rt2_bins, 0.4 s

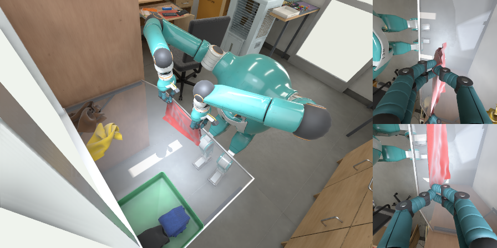R 382 -229 968, -18 1 -98, 98 -3 -18, 0, tips 0 -6 144, 12 2 146, -12 2 146. L 386 -25 969, -20 -5 -98, 98 -4 -20, 0, tips 0 6 146, 12 -5 147, -12 -3 147. Base. Camera 814 228 1574, -50 -38 -78, -71 69 12

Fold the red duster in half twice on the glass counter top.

0 93 134 143 127 149 125 255 128 128 128 128 128 128 128 128 128 95 134 143 128 148 125 254 128 128 128 128 128 128 128 128 128 128 128 128
